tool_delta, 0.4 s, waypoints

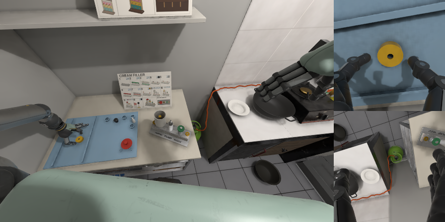R 377 243 246, 0 100 0, -99 0 10, 126, tips 0 -75 145, 23 74 147, 0 74 147, -23 74 147. L -627 739 318, 1 100 0, -11 0 -99, 60, tips 0 40 145, 23 -102 129, 0 -38 147, -23 -103 129. Base. Camera 1603, 0 80 60, 100 0 0

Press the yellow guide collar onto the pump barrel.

R500500500t500500500i500500500m500500500r500500500 L500500519500500500479t500491500i500500500m500509500r500500500 B500500500
